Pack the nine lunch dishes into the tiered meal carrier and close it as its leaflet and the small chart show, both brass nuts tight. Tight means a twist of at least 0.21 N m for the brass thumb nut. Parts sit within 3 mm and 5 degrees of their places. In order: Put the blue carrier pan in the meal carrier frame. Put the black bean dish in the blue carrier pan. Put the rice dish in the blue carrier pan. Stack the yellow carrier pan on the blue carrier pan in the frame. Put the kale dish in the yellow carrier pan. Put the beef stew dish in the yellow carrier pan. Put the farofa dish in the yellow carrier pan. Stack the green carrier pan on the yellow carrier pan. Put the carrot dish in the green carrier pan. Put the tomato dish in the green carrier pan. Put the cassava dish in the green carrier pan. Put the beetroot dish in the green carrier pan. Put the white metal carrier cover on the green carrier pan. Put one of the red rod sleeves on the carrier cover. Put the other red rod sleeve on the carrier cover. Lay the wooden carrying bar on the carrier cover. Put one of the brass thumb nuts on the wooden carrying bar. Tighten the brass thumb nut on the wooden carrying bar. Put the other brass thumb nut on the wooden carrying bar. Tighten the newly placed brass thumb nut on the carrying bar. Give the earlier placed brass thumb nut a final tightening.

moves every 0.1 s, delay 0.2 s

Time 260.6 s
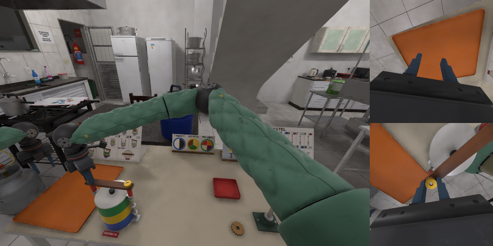C528 R406626349500600500580500440027e529543369 L328641379500600500558500581048e317562254

hold
hold
R502498498500503499500
R502498498500504499500
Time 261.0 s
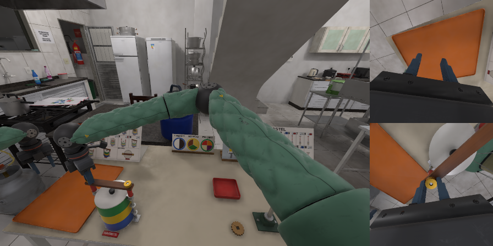C528 R406626349499600500579500439027e529543369 L328641379500600500558500581048e317562254

hold
hold
R503498499500501500510
hold
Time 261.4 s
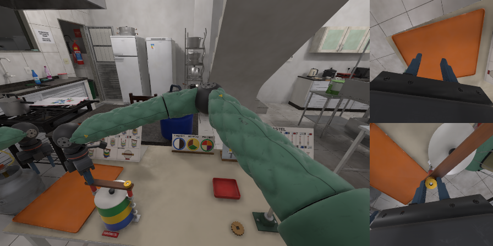C528 R406626349500600500577500436027e529543369 L328641379500600500558500581048e317562254

hold
hold
R501498499
R500492499
